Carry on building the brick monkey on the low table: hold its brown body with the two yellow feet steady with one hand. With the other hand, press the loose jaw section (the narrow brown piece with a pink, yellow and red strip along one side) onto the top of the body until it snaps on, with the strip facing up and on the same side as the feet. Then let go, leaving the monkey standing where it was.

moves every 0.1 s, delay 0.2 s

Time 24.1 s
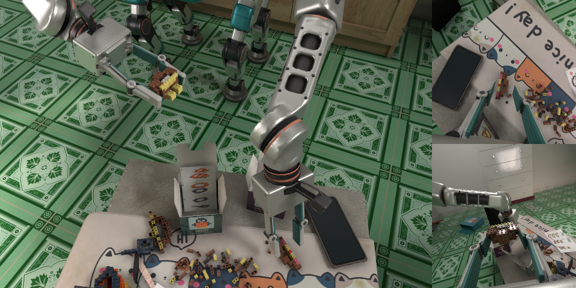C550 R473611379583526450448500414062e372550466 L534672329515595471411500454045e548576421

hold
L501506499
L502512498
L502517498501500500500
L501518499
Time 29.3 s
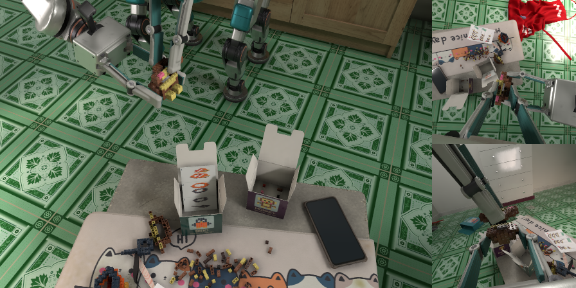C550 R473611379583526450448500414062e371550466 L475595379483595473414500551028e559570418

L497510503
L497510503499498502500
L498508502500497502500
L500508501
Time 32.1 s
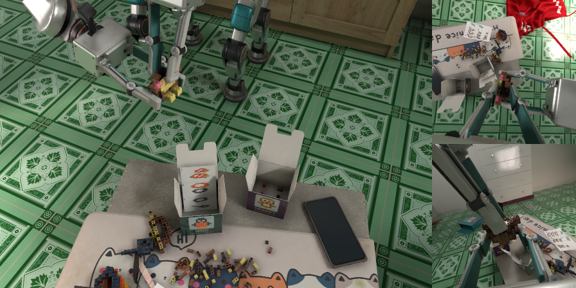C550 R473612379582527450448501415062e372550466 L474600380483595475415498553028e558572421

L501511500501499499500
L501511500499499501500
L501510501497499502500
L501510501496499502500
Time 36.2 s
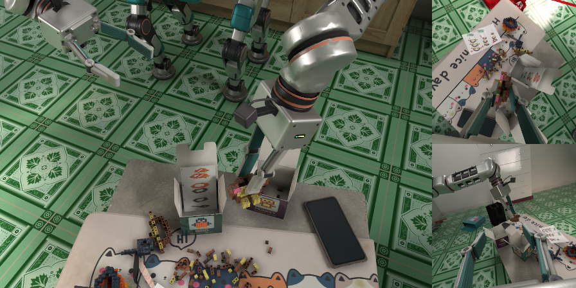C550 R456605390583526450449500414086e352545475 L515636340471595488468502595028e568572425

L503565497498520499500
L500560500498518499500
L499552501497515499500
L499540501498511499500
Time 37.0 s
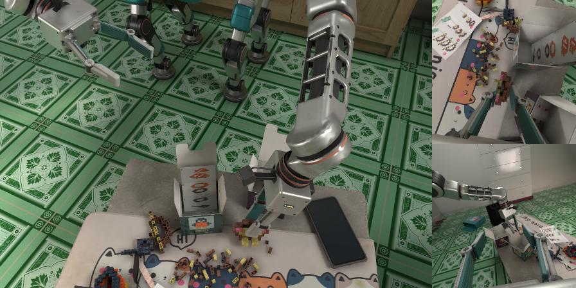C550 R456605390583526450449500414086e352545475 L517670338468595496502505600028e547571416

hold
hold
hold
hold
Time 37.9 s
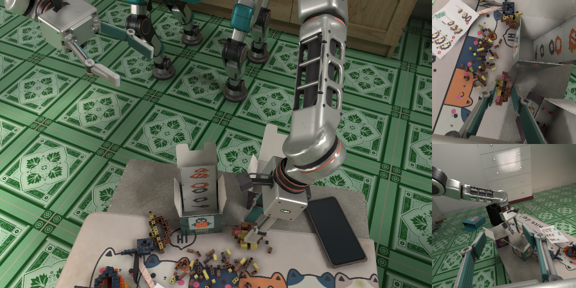C550 R456605390583526450449500414086e352545475 L517673338469595495502506600046e544569414

hold
L500496500
L500488500
L500477500
L500466500
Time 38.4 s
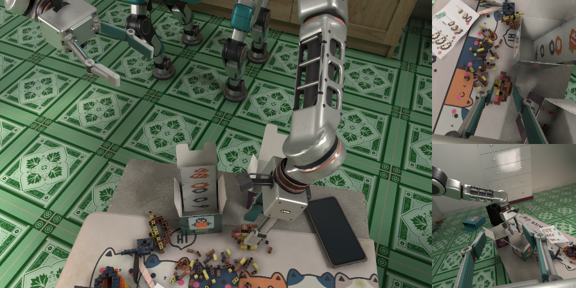C550 R456605390583526450449500414086e352545475 L517672338469595495502506600046e545570415

L500456501
L500448501
L500446500
L500449500
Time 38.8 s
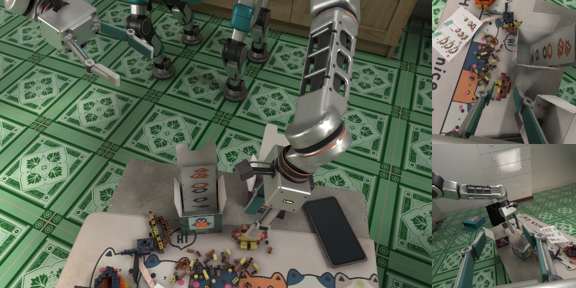C550 R456605390583526450449500414086e352545475 L517660338469595495502506600046e556573420

L500458500
R500500500 L500469501
L500481500
L500491500
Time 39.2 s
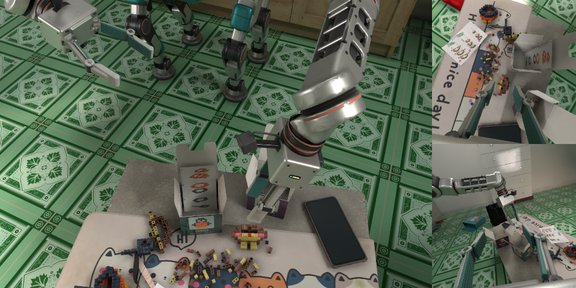C550 R456605390583526450449500414086e352545475 L517644338469595494502507600046e563571421

hold
hold
hold
hold
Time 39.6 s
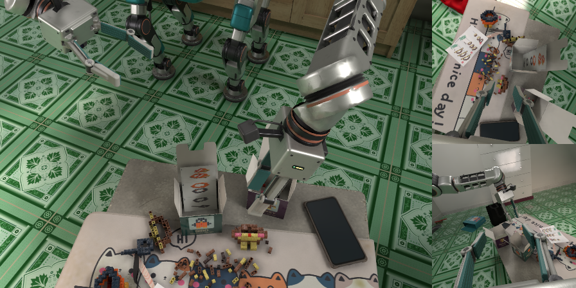C550 R456605390583526450449500414086e352545475 L517640338469595495502506600046e564570421

hold
hold
hold
hold
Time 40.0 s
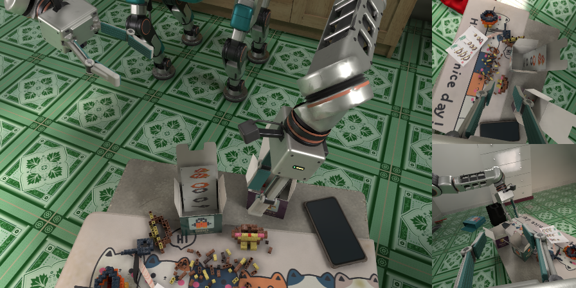C550 R456605390583526450449500414086e352545475 L517640338469595495502506600046e564570421

hold
hold
hold
hold
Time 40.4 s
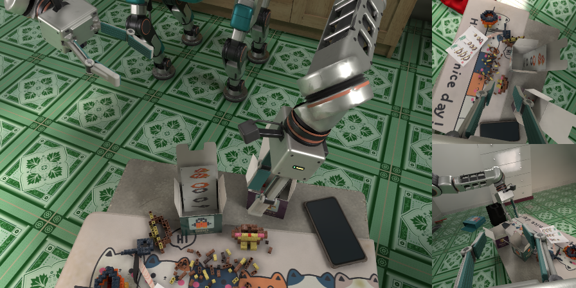C550 R456605390583526450449500414086e352545475 L517640338469595495502506600046e564570421

done
